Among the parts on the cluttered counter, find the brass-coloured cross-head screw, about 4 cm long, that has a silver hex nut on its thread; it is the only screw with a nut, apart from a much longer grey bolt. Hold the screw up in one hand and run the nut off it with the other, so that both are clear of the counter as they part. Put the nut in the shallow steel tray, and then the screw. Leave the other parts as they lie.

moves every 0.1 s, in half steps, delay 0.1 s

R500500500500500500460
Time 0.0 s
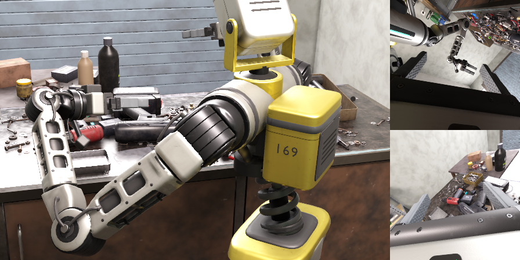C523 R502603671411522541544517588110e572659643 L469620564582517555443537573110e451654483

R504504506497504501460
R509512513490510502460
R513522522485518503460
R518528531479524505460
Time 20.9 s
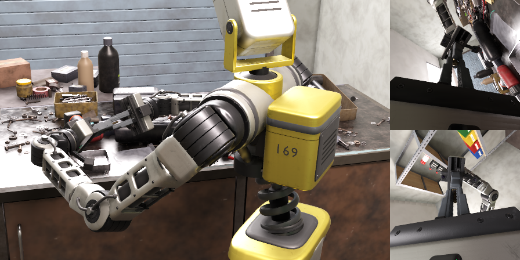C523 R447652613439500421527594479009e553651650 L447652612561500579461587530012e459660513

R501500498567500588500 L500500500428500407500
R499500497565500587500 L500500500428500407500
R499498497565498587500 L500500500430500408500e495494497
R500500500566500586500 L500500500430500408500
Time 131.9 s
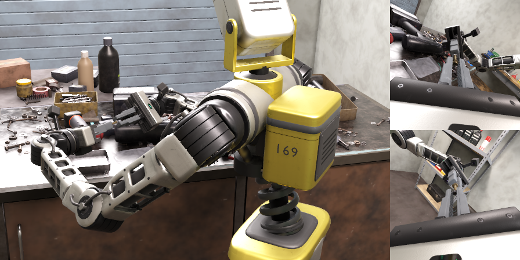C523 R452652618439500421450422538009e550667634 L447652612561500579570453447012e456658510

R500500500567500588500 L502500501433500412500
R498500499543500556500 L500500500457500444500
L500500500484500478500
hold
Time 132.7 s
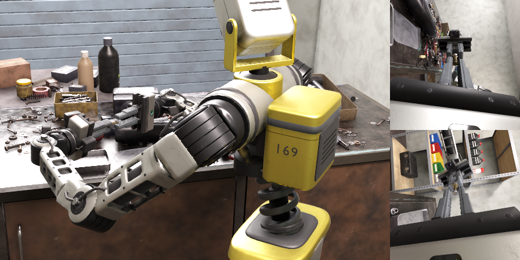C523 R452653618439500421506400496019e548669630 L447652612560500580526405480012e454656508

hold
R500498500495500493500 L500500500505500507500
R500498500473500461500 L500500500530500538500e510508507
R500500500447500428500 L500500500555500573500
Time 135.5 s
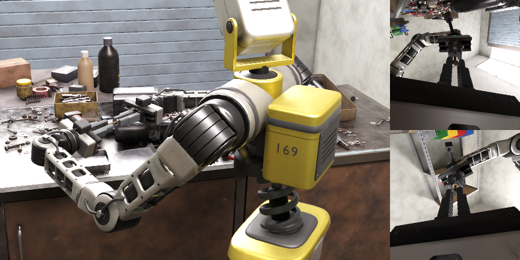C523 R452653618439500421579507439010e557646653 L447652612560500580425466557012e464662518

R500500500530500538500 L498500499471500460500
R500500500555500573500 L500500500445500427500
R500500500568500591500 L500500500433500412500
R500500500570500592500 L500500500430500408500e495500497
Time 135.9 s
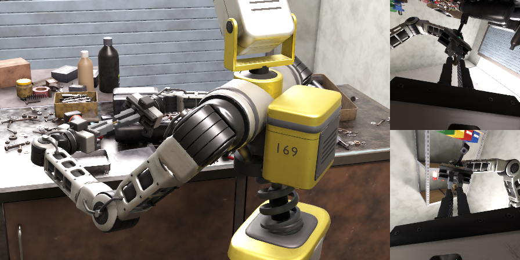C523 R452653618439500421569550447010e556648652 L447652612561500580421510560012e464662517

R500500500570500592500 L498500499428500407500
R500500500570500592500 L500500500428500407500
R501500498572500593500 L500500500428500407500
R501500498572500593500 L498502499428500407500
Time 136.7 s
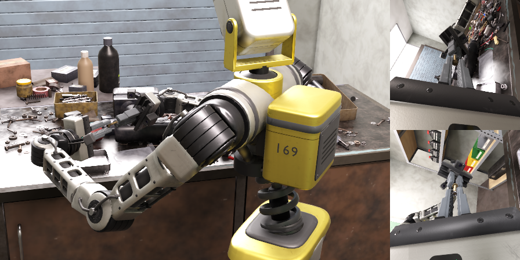C523 R452652618439500421451579537010e555658644 L447653612561500580519597486012e461661515

R500500500570500592500 L498500499428500407500
R500500500572500593500 L500500500430500408500e494498495
R500500500572500593500 L500500500430500408500
R500500500570500592500 L500500500430500408500
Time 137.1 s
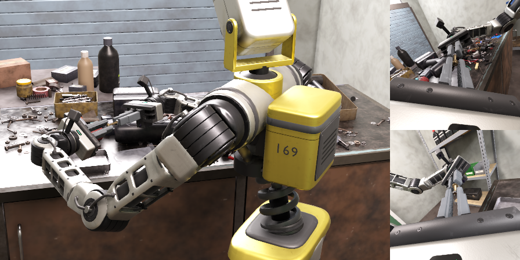C523 R452652618439500421421494561010e552664638 L447653612560500580574536444012e459660512

R500500500570500592500 L500500500428500407500
R500500500569500594500 L500500500429500406500
R500500500571500594500 L500498500431500406500e494494495
R500500500570500592500 L500500500430500408500
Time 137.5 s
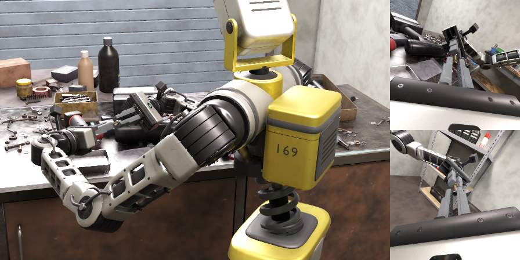C523 R452652618439500421452421537010e550667634 L447653612560500580570453447012e456658510

R500500500570500592500 L500500500430500408500
R500500500565500587500e487514478 L501500498435500413500
R500500500542500555500 L501500498459500443500
R499500502516500522500 L500500500484502478500
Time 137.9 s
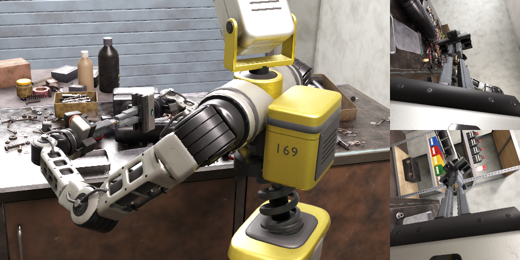C523 R452653618439500420503400498010e548668630 L447653612560500580530407477012e455657509

R499500502
hold
R500500500498502499510
R500500500500502500507
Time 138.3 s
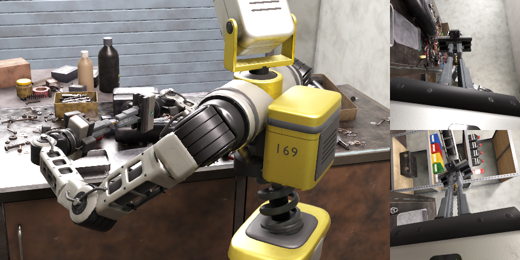C523 R452653618439500421507400495020e548669630 L447652612561500579527406480012e454656509

R500500500500500500500
L500500500
R500500500495500493500 L500500500505500507500
R500500500470500462500 L500500500530500538500
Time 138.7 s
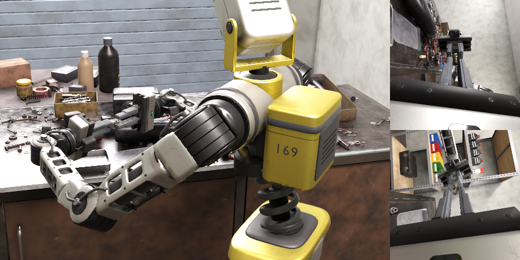C523 R452652618439500421505400497017e548669630 L447652612561500579528407478012e454656509

R500500500445500427500 L500500500556500571500
R500500500433500412500 L500500500567500588500
R500498500430500408500 L500498500570498592500e515512510
R500500500428500407500 L500500500570498592500
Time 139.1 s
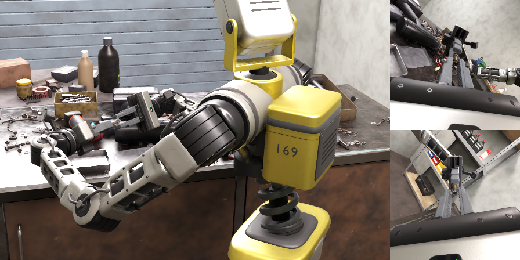C523 R452652618439500421450422539017e550667633 L447652612561500579571455446012e456658511

R502500501428500407500 L502502501570500592500
R500500500428500407500 L500500500571500595500
R500500500430500408500 L500500500571500594500
R500500500430500408500 L500498500570500592500
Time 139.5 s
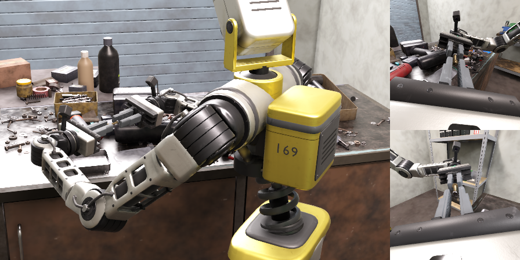C523 R452652618439500421421487560017e552665637 L447653612561500579576528442012e458659512

R502500501430500408500 L500500500570500592500e512508511
R500500500428500407500 L500500500570500592500
R500500500428500407500 L500500500570500592500
R499500502430500408500 L500500500572500593500
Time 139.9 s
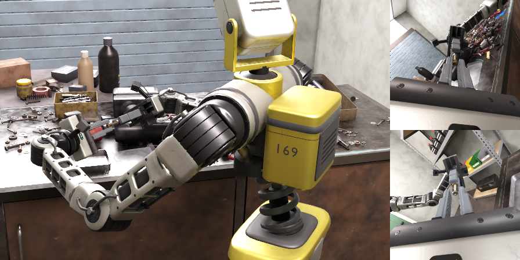C523 R452652618439500421441566546017e554661641 L447652612561500579533591474012e460661514

R502500501430500408500 L500500500572500593500
R500500500430500408500 L500500500570500592500
R500500500430500408500 L500500500570500592500e511506510
R500500500428500407500 L500500500572500593500
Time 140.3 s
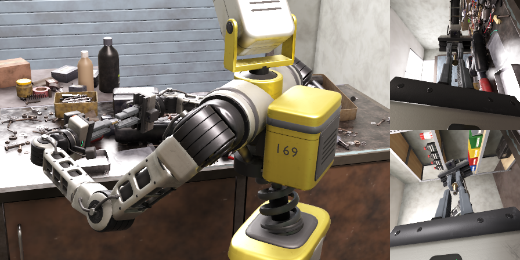C523 R452653618439500421500600499017e556656646 L447652612561500579467591525012e461661515

R502500501428500407500 L502500501572500593500
R500500500430500408500 L500500500572500593500
R500500500430498408500 L500500500570500592500
R499498502430498408500 L500500500570500592500
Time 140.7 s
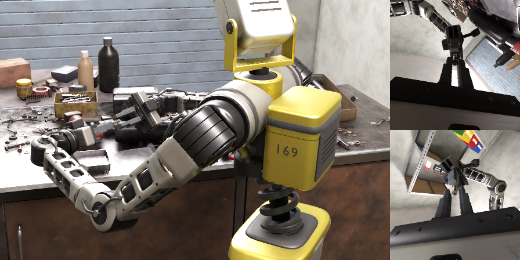C523 R452652618439500421560565453017e557651651 L447652612561500579424528559012e463662517

R501500503435500413483 L500500500565500587500
R500500500458500445500e502490505 L500500500542500555500e508502506
R500500500486500479500 L500500500516500522500
R500500500497500496500
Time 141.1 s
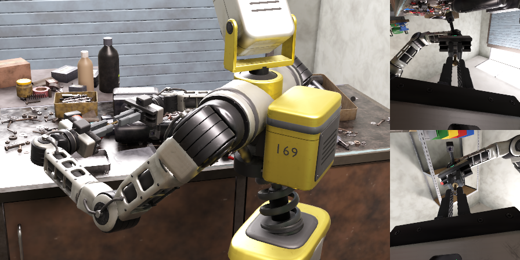C523 R452652619439500421579508439010e557646653 L447652612561500579425467557012e464662518

R500500500505500507500 L500500500496500494500
R500500500529500540500 L500500500471500460500
R500500500555500573500 L500500500445500427500
R500500500567500588500 L500500500433500412500
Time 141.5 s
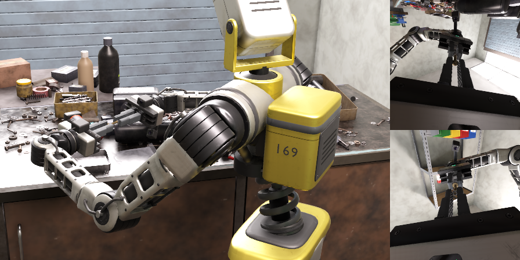C523 R452652619439500421575531442010e557647653 L447653612561500579421489560012e464662518

R501500498570500592500 L500500500430500408500
R500500500570500592500 L500500500428500407500e497498496
R500500500570500592500 L500500500428500407500
R500500500572500593500 L499500502428500407500
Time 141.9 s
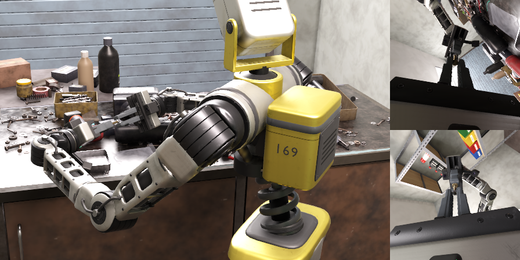C523 R452652619439500421532592476010e556653649 L447652612561500579442568545012e463662516

R501500498572500593500 L500500500428500407500
R501500498569500594500 L500500500427500409500
R500500500569500594500 L500500500429500410500e496498495
R498500499570500592500 L500502500430500408500
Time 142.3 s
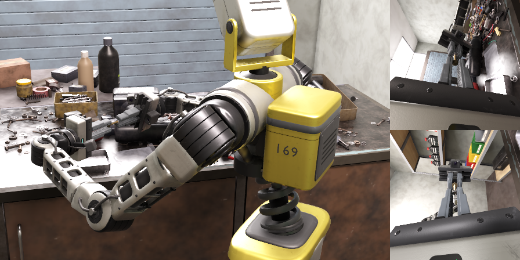C523 R452652619439500421465590526010e555658645 L447652612561500579502600498012e461661515

R500500500572500593500 L500502500428500407500
R500500500572500593500 L500502500428500407500
R500498500570500592500 L500500500427500409500
R500498500570500592500 L500500500428502407500e491494495
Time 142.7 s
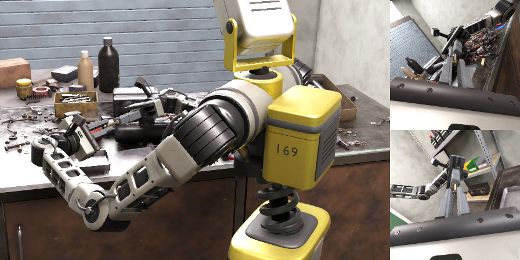C523 R452653619439500421423526559010e554662640 L447652612560499580562563454012e460661513

R498500499569500594500 L500500500428502407500
R500500500569500594500 L500502500428500407500
R500500500570500592500 L500500500430500408500
R500498500572500593500 L500500500430500408500
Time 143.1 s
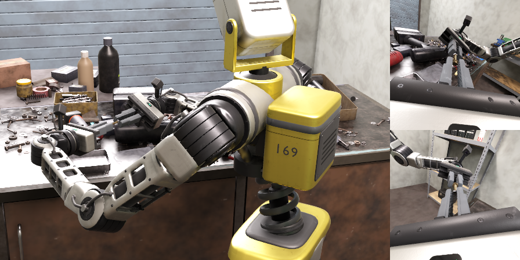C523 R452653619439500421434444551010e551666635 L447653612560500580579483441012e458659511

R498500499571500595500 L500500500430502408500e493492496
R498500499569500594500 L501500498429500406500
R500500500564500586500 L502500501435500413500
R500500500542500555500 L502500501458502445500
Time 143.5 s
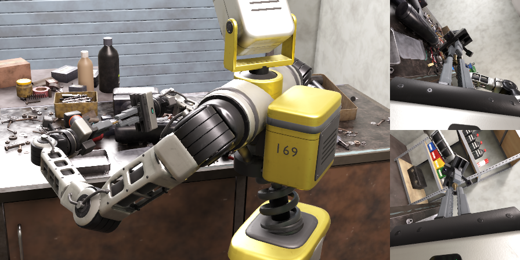C523 R452652619439500420497400502010e548668631 L447653612560500580535410474012e455657509

hold
R500500500503500504500 L500500500497500496500
hold
hold
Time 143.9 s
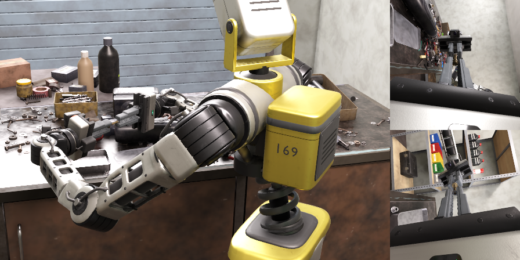C523 R452652619439500421507400495010e548669630 L447653612561500580527406480012e454657509

R498500499500500500510
R500500500500500500507
hold
R500500500
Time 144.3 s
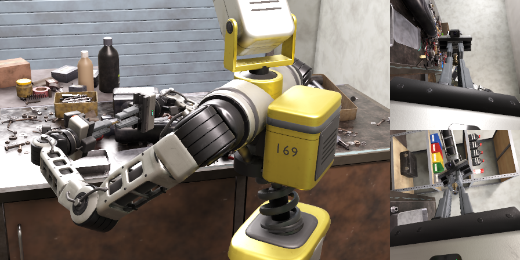C523 R452652619439500421507400495017e548668630 L447653612561500579526406480012e454657509

R500500500495500493500 L500500500505500507500
R500500500470500462500 L500500500528500537500
R500500500446500430500e505496507 L500500500554500570500
R500500500435500413500 L500498500567500588500
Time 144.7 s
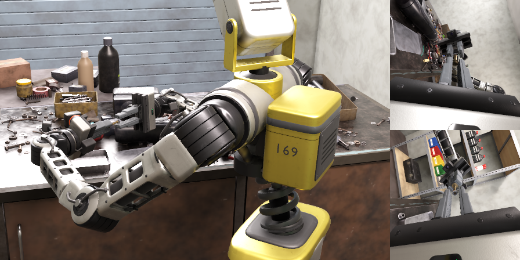C523 R452653619439500420480403515017e549668631 L447653612561500579549422462012e455657510

R500500500432500409500 L500500500568500591500
R500500500430500408500 L500500500568500591500e514510512
R500500500430500408500 L502500501570500592500
R500500500430500408500 L502500501570500592500
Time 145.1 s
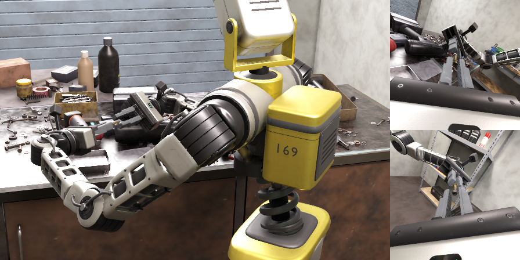C523 R452653619439500420429454554017e551666635 L447653612561500580579494439012e458659512

R500498500432500409500 L500500500568500591500
R500500500431500411500 L500500500568500591500
R500500500431500411500 L500500500571500590500
R500500500430500408500 L500500500571500590500
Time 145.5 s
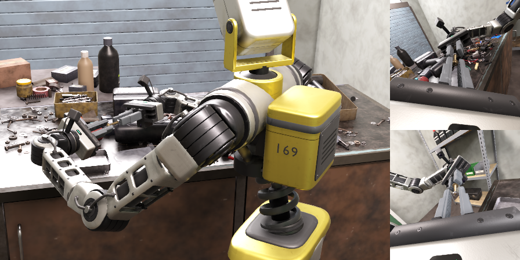C523 R452653619439500420423526558017e553663639 L447652612561500580562563453012e459660513

R500500500430500408500 L500500500568500591500e511506510
R502500501432500409500 L500498500568500591500
R502500501432500409500 L500500500570500592500
R500500500430500408500 L500502500570500592500
